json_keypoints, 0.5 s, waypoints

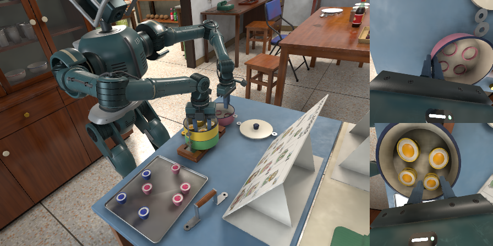R 451 19 99, 0 1 -100, 89 45 0, 42. L 393 317 39, 1 0 -100, 0 -100 0, 4. Base. Camera 899 -582 667, -55 61 -57, 79 61 -11
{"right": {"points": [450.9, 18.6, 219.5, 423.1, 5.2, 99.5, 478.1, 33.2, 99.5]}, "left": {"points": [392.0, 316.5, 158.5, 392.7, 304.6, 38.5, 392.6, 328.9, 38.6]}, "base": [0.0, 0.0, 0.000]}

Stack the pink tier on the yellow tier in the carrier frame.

{"right": {"points": [451.2, 18.3, 262.9, 423.5, 4.9, 142.9, 478.5, 32.9, 142.9]}, "left": {"points": [392.0, 316.4, 202.2, 392.6, 306.6, 82.2, 392.5, 326.9, 82.2]}, "base": [0.1, 0.0, 0.000]}
